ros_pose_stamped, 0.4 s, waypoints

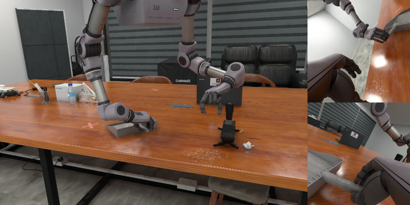R -82 4 807, -10 41 -91, 30 88 36, 20, tips 15 30 124, 22 64 125, 5 64 125, -12 62 122, -31 60 109. L 214 144 919, 11 -32 -94, 50 84 -23, 66, tips 15 -6 125, 24 -88 125, 5 -87 126, -11 -40 66, -27 -38 60. Base. Camera 724 -779 1257, -66 70 -27, 73 68 -4
right_pose: {position: {x: -0.0821, y: 0.0045, z: 0.8066}, orientation: {x: -0.138, y: -0.967, z: -0.199, w: 0.079}}
right_gripper: {position: 0.0199}
right_thumb: {thumb_x: 0.0153, thumb_y: 0.0295, thumb_z: 0.1242}
right_index: {index_x: 0.0220, index_y: 0.0644, index_z: 0.1251}
right_middle: {middle_x: 0.0050, middle_y: 0.0645, middle_z: 0.1251}
right_ring: {ring_x: -0.0121, ring_y: 0.0623, ring_z: 0.1219}
right_little: {little_x: -0.0308, little_y: 0.0603, little_z: 0.1095}
left_pose: {position: {x: 0.2145, y: 0.1438, z: 0.9195}, orientation: {x: 0.247, y: 0.954, z: -0.143, w: 0.097}}
left_gripper: {position: 0.0658}
left_thumb: {thumb_x: 0.0146, thumb_y: -0.0064, thumb_z: 0.1248}
left_index: {index_x: 0.0242, index_y: -0.0876, index_z: 0.1252}
left_middle: {middle_x: 0.0050, middle_y: -0.0869, middle_z: 0.1257}
left_ring: {ring_x: -0.0113, ring_y: -0.0400, ring_z: 0.0661}
left_little: {little_x: -0.0271, little_y: -0.0381, little_z: 0.0595}
base: {forward: 0.0000, left: 0.0000, turn_left: 0.000}

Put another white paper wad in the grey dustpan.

right_pose: {position: {x: -0.0821, y: 0.0047, z: 0.8066}, orientation: {x: -0.138, y: -0.967, z: -0.200, w: 0.079}}
right_gripper: {position: 0.0060}
right_thumb: {thumb_x: 0.0159, thumb_y: 0.0404, thumb_z: 0.1213}
right_index: {index_x: 0.0211, index_y: 0.0578, index_z: 0.1233}
right_middle: {middle_x: 0.0050, middle_y: 0.0634, middle_z: 0.1248}
right_ring: {ring_x: -0.0121, ring_y: 0.0589, ring_z: 0.1209}
right_little: {little_x: -0.0312, little_y: 0.0601, little_z: 0.1095}
left_pose: {position: {x: 0.3227, y: 0.1952, z: 0.8983}, orientation: {x: 0.148, y: 0.980, z: -0.077, w: 0.110}}
left_gripper: {position: 0.0657}
left_thumb: {thumb_x: 0.0147, thumb_y: -0.0063, thumb_z: 0.1248}
left_index: {index_x: 0.0245, index_y: -0.0876, index_z: 0.1252}
left_middle: {middle_x: 0.0050, middle_y: -0.0870, middle_z: 0.1257}
left_ring: {ring_x: -0.0113, ring_y: -0.0400, ring_z: 0.0655}
left_little: {little_x: -0.0272, little_y: -0.0381, little_z: 0.0589}
base: {forward: 0.0001, left: -0.0001, turn_left: 0.000}
